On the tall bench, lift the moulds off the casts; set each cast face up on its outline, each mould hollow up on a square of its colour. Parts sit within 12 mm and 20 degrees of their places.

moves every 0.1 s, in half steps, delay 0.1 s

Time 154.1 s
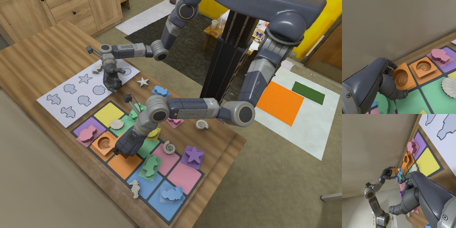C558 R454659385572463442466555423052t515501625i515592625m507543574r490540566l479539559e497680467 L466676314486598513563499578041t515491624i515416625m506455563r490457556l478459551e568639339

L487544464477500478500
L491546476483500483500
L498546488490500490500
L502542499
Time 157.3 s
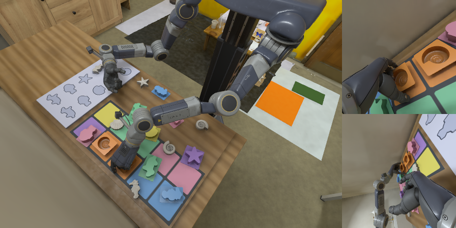C558 R454659385572463442466555423052t515501625i515592625m507543574r490540566l479539559e497681467 L465693307500600500563500578062t515505624i515401625m506457572r490459562l478460557e559639346

R502500496499496508500t500504500i500495500 L503490500l501501503
R499502493499492518500t500504500 L503480500m500500501r500500502
R498502488499488527500i500498500 L503466500r500500501
R500504484497484531500t500507500i500493500m500500498r500500499l500500499 L504456502
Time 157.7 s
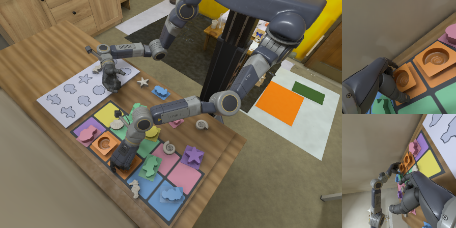C558 R454660383579471446464550421045t515505625i516588625m507543574r490540566l479539559e492678467 L464689307500600500563501578062t515506624i515401625m506457574r490460566l479461560e559637345

R501506482496484534500t500501500i500498500m499500500r501500500l500500501 L504452502
R498508478498484535500i500501500l500500501 L504458502t500499500e498478491
R498508478498484535500m500500501r500500501 L503468500
R501508479496486534500 L504478499
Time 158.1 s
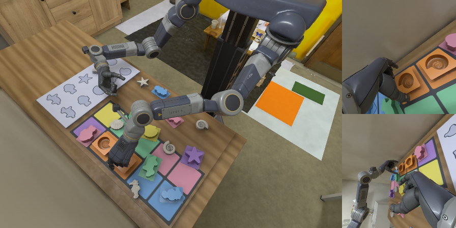C558 R453662379590492457463538415043t515507625i515586626m506543574r491540566l479539560e483673464 L464681307500600499563501578061t515505624i515401625m506457574r490460566l479461560e559634343

R501508479498486532500
R500508477499484534500 L504496502
R500508477498484535500
R501508479496486534500
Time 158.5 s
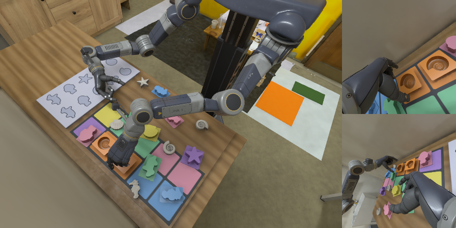C558 R453666375594515468465527410044t515506625i515587626m506543574r490540566l479539560e476667459 L464679307500600500563501578061t515504624i515401625m506457574r490460566l479461560e560633343

R501508479496486534500
R502508477498484535500e473470486
R502508477498484535500
R504508479498486532500
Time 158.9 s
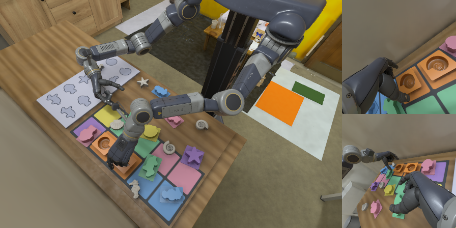C558 R452669370590538479470517406044t515506625i515587626m506543574r490540566l479539560e471662456 L464679307500600500563500578061t515504624i515401625m506457574r490460566l479461560e560633343

R504508479498486532500
R504508479498484535500
R504508479498484535500
R504508479496484534500
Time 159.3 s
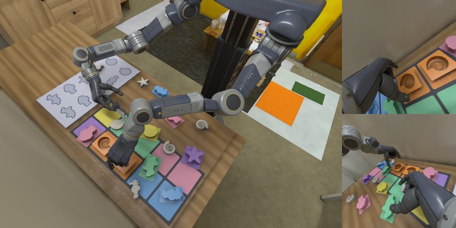C558 R452672366579560488479509403044t515506625i515587626m506543574r490540566l479539560e468658452 L464679307500600500563500578061t515504624i515401625m506457574r490460566l479461560e560633343

R504508479496484534500
R505508478496486534500
R505510478496486534500
R505510481498484535500
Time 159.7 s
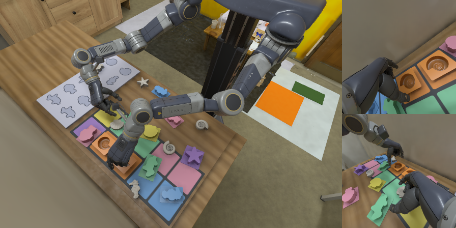C558 R451675361563578494489502401044t515506625i515587626m506543574r490540566l479539560e467655449 L464679307500600500563500578061t515504624i515401625m506457574r490460566l479461560e560633343

R505510481498484535500
R506510479496484534500
R506510479496486534500
R506510479496486534500
